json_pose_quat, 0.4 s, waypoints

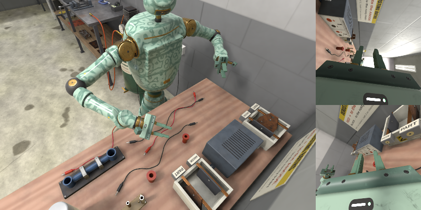R 513 -312 187, 73 64 -23, 40 -68 -62, 30. L 445 172 252, 68 -73 7, -12 -2 99, 30. Base. Camera 798 -599 842, -51 41 -76, 62 78 0
{"right": {"position": [0.513, -0.312, 0.187], "rotation": [0.402, -0.783, -0.014, -0.475], "gripper": 0.030}, "left": {"position": [0.445, 0.172, 0.252], "rotation": [0.665, 0.647, 0.216, 0.305], "gripper": 0.030}, "base": [0.000, 0.000, 0.000]}

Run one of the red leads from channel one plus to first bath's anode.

{"right": {"position": [0.515, -0.298, 0.143], "rotation": [0.380, -0.773, 0.165, -0.480]}, "left": {"position": [0.480, 0.162, 0.235], "rotation": [0.657, 0.568, 0.416, 0.268]}}
